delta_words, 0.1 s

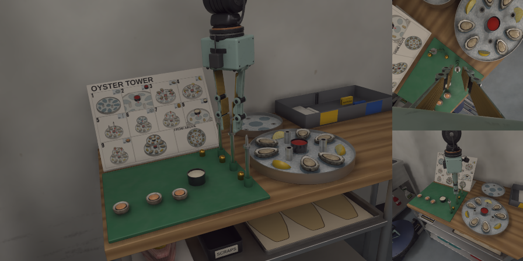R 71 338 862, 0 100 0, 74 0 -67, 30. Base. Camera 505, -3 38 92, 100 9 0

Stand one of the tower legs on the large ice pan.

R down 7 tipaway 0 B500500500
